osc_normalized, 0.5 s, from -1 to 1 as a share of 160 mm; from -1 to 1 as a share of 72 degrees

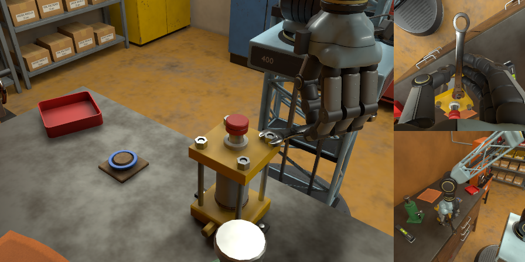R 504 208 1072, 5 6 -100, 56 83 8, 12, tips 0 -20 175, 30 15 178, 0 16 177, -30 16 178. Base. Camera 1010 342 1398, -65 -49 -58, -61 79 0

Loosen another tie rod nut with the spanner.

[-0.126, 0.062, 0.009, 0.001, 0.001, -0.021, 1.00, 0.000, 0.000, 0.000, 0.000, 0.000, 0.000, 0.000, 0.000, 0.000, 0.000, 0.000, 0.000, 0.002, 0.000, 0.000]
